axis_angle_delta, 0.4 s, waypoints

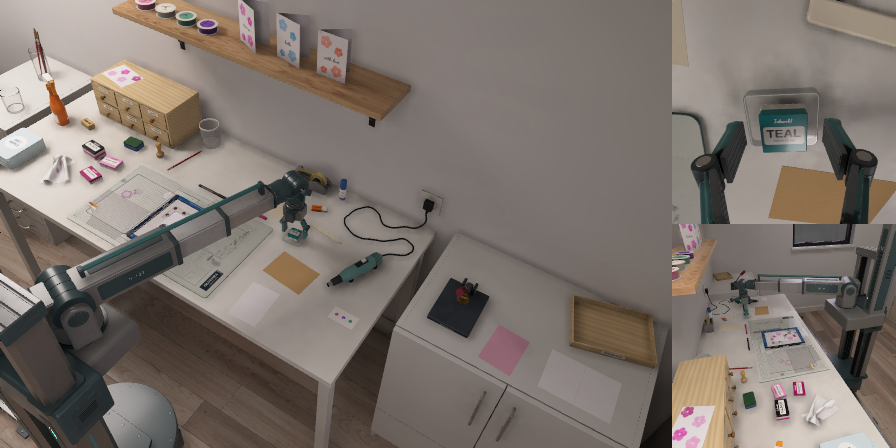R 766 -250 797, 0 0 -100, 13 -99 0, 68. Base. Camera -398 -1046 2303, 61 33 -72, 53 -85 6

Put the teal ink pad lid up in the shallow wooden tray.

position: 0.0 0.0 -0.6; rotation: -0.34 -0.94 0.00 0.1; gripper: 2.8
